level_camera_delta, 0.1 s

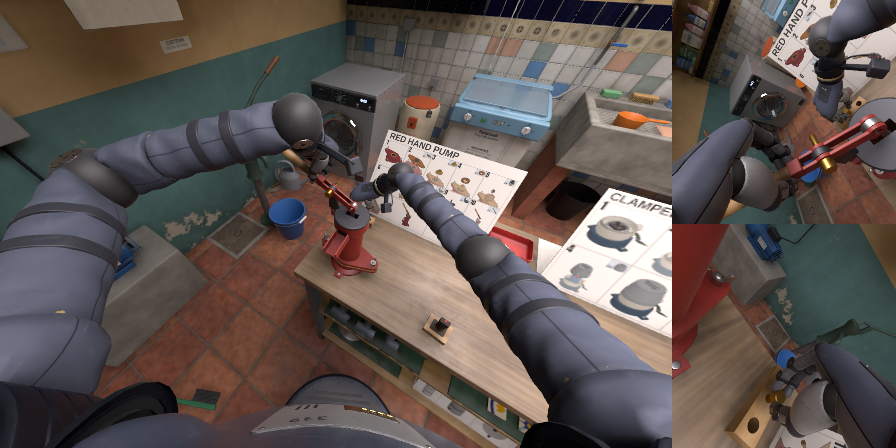R 87 589 557, 5 99 16, -96 0 29, 10, tips 15 33 124, 24 58 125, 7 58 125, -10 40 62, -21 40 56. L -47 342 441, -29 94 18, -50 1 -86, 12, tips 15 -33 124, 23 -60 125, 7 -60 126, -10 -43 56, -22 -41 51. Base. Head 5 50. Camera 644, 0 77 64, 100 0 0

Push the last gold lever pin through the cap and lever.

R500493500500500500490t501514496i499493498m500493497r500500497l500500498 L500499500500500500488t503477492i498513495m499512495r500500500l501500500 B500500500 E501500
